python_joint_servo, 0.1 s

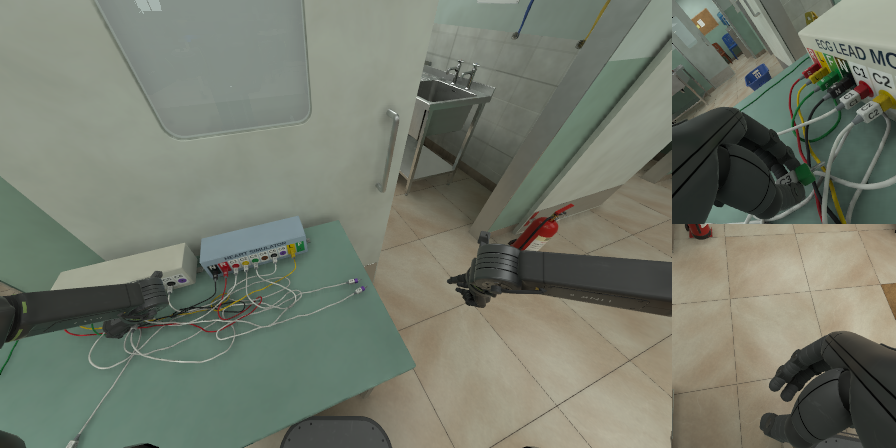R joints 104 70 -132 127 -125 69 4, 432 -308 173, 48 35 -80, -22 -84 -50, 19, tips 13 24 104, 20 55 106, 5 55 105, -8 34 55, -18 33 50. L joints 80 69 -132 90 -135 75 -19, 372 565 57, 10 21 -97, 33 -93 -16, 8, tips 13 -29 104, 20 -49 105, 5 -50 105, -9 -36 47, -18 -35 43. Torso joints 802. Base. Camera 134 1 694, 70 0 -71, 1 -100 0
right.servo_j([1.807, 1.219, -2.298, 2.214, -2.184, 1.206, 0.070])
right.gripper.move(0.019)
right.move_thumb(0.013, 0.024, 0.104)
right.move_index(0.020, 0.055, 0.106)
right.move_middle(0.005, 0.055, 0.105)
right.move_ring(-0.008, 0.034, 0.055)
right.move_little(-0.018, 0.033, 0.050)
left.servo_j([1.395, 1.197, -2.298, 1.576, -2.349, 1.307, -0.337])
left.gripper.move(0.008)
left.move_thumb(0.013, -0.029, 0.104)
left.move_index(0.020, -0.049, 0.105)
left.move_middle(0.005, -0.050, 0.105)
left.move_ring(-0.009, -0.036, 0.047)
left.move_little(-0.018, -0.035, 0.043)
torso.move(0.802)
base.move(0.000, 0.000, 0.000)

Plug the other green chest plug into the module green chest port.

right.servo_j([1.807, 1.218, -2.297, 2.213, -2.183, 1.205, 0.069])
right.move_index(0.020, 0.056, 0.106)
right.move_middle(0.006, 0.055, 0.105)
right.move_ring(-0.008, 0.033, 0.055)
right.move_little(-0.018, 0.033, 0.049)
left.servo_j([1.353, 1.088, -2.261, 1.379, -2.254, 1.248, -0.401])
left.gripper.move(0.000)
left.move_thumb(0.015, -0.046, 0.098)
left.move_index(0.018, -0.038, 0.101)
left.move_middle(0.005, -0.043, 0.102)
left.move_ring(-0.008, -0.035, 0.047)
